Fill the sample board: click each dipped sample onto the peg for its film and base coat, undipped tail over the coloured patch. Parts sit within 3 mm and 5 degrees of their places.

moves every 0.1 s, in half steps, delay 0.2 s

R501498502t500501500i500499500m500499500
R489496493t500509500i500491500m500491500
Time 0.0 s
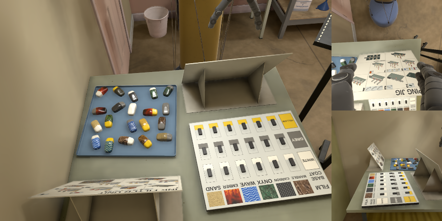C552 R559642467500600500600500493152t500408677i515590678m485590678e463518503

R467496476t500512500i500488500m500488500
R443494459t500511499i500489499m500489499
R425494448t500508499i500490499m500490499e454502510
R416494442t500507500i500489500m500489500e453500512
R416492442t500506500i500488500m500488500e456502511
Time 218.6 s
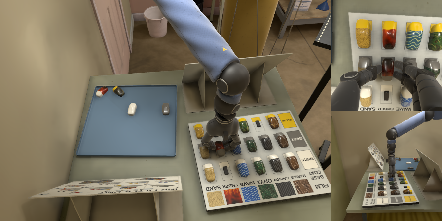C552 R538709368502600500599498510027t500478677i515527678m485528678e484582453

hold
Rm500478493
R503500503498500499500t500524489
R503498505492500500500
R503496505488500499500
R500496506484500498500
R502494507484500498500
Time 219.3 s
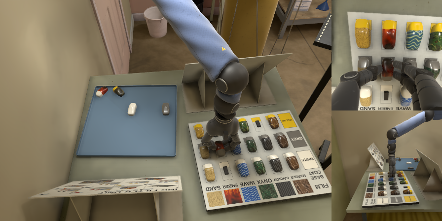C552 R538709368502600498599498510023t500479676i515524677m485525678e482582455

R502494507482500499500
R503492505482500499500
R502492507482500497500
R503494505484500498500
R501496502490500499500
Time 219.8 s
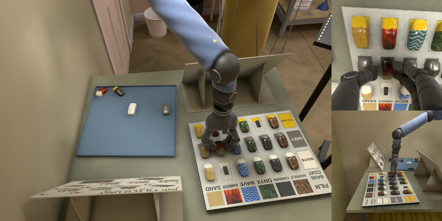C552 R538709368503599484599498510023t500479676i515524677m485525679e473582461

hold
hold
R502490499504500499500
R502482499510500501500
R503470497520500501500
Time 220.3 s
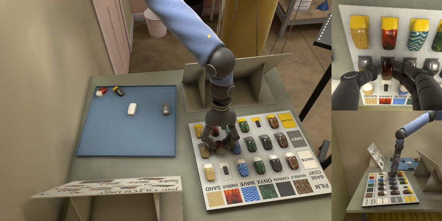C552 R538708369504597477599498511023t500479676i515524677m485525679e469583465

R503464497526496503500
R503466497518476503500
R502474501508454502500
R499482502501440502500e515472490
R501488502500436500500
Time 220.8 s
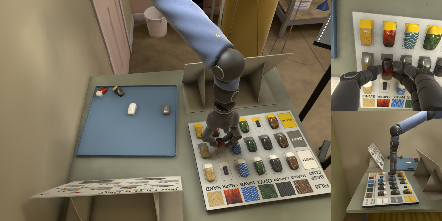C552 R538702368505600493597497523023t500479676i515524677m485525679e477577458

R502492499500434500500
R502496499500432500500
R502496499500432500500
R501496498500434500500e523482485
R502496499500434500500
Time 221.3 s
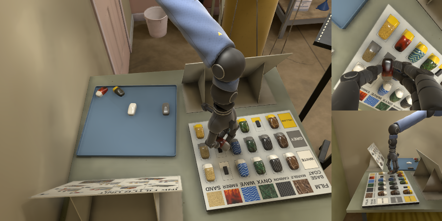C552 R538700367508600497566497575023t500479676i515524677m485525679e480572456

R504494501500432500500
R502492499500434500500
R502498499500434500500
R502498501500434500500i500483495m500478491e533482478
R502496501498432499500
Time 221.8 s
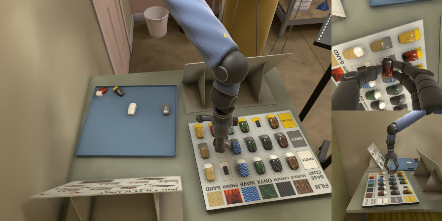C552 R538700367508600502515497599023t500479676i515524677m485525679e485567453

R505496497498432499500e523504484
R502500501499434502500
R502496499500432500500e523510485
R502496501500432500500e522514487
R504496501500434500500
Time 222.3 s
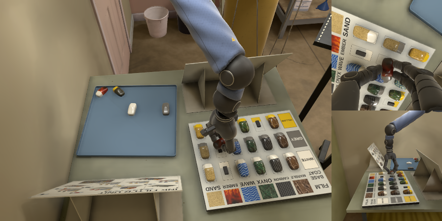C552 R539700366506600506453498588023t500479676i515524677m485525678e491563449

R504494499500434500500e523508485
R504494499500434500500
R501504502500432500500e520514487
R504504501500432500500e515520490
R502504501500436500500
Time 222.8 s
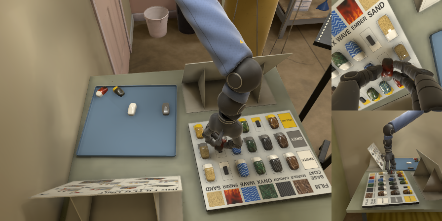C552 R539699365501600508410498544023t500479676i515524677m485525678e495563447

R502504501499448502500
R501504502499462502500
R503502503500480500500
R503500503
R501498502498500499500
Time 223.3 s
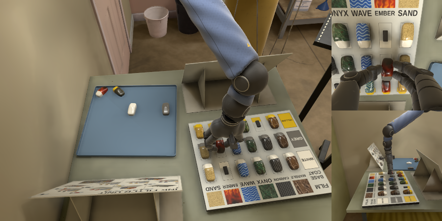C552 R539702365496600508400497492023t500479676i515524677m485525678e499563445

hold
R501496502500500500500
hold
R503498503
R507510506491496502500
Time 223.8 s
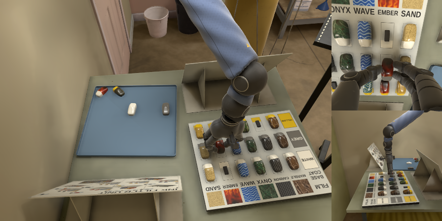C552 R539702365497600507401497489023t500479676i515524677m485525678e499563445

R511522507484494504500
R507524506487496503500
R503518505
R501516502
R502516501
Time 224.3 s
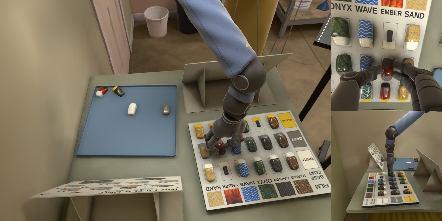C552 R540707365495600500401495487023t500479676i515524677m485525678e496565446

R503516503
R501522502
R501526504t500524489i500481493m500479492
R501526504
R499518504
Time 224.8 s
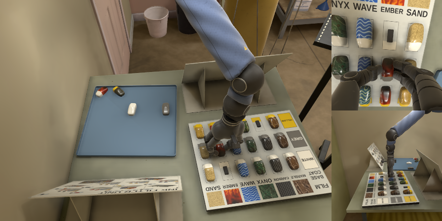C552 R540709365495600499401495487023t500480675i515525677m485526678e496567446

R499506504
R499496504
R499492504
R501490504
hold
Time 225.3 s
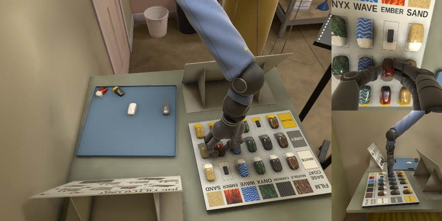C552 R540709365495600500401495487023t500480675i515525677m485526677e496566446

hold
hold
hold
hold
R501496502
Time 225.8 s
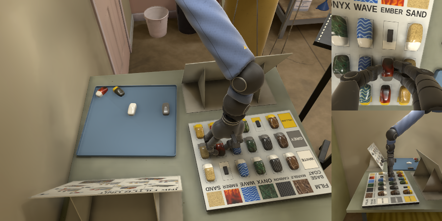C552 R540708365495600500401495487023t500480675i515525677m485526677e496566446

R501494502
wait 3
R502500501
R504502501
R503502503
hold
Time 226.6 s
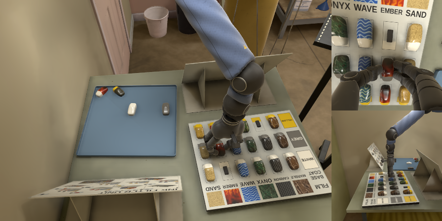C552 R540708365495600500401495487023t500480675i515525677m485526677e496566446

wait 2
Rt500512495i500490497m500489497
Rt500501500i500499500m500499500
Rt500499500i500501500m500501500
R501496502t500498500i500503500m500503500
Rt500497500i500504500m500503500
Ri500503500
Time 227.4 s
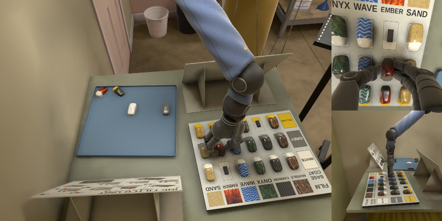C552 R540709365495600500401495487027t500478676i515526678m485528678e496566446

Rt500498500i500501500
Rt500495500m500499500
R501496504m500499500
R499494510t500495501
R499492512
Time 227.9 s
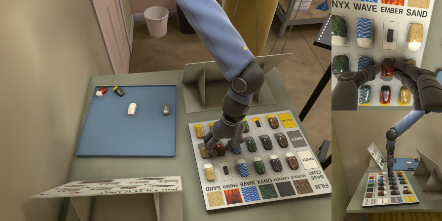C552 R540709365495600500401495487034t500473676i515529678m485530678e496566446

Ri500500501
hold
Rt500499500
hold
hold
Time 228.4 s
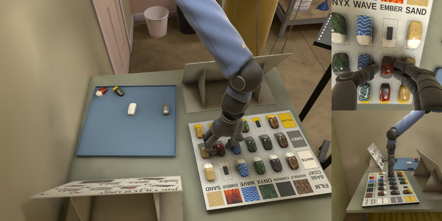C552 R539708367495600500401495487037t500470676i515529678m485529678e494565447

Rt500504500i500495499m500497500
Ri500494499m500496500
Rt500505500m500496500
Rt500505500i500495500m500496500
Rt500504500i500501500m500496500
Rt500504500i500501500m500499500
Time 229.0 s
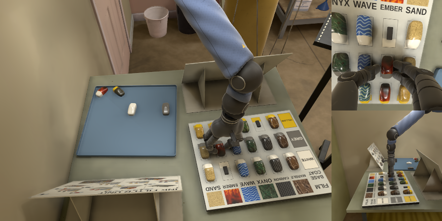C552 R539708367495600500401495487028t500474676i515525678m485525678e494565447

Rt500504499i500496499m500497499
Rt500514495i500487497m500489497
Rt500522490i500480493m500481493
Rt500525488i500479492m500479492
Rt500525488i500479492m500479492
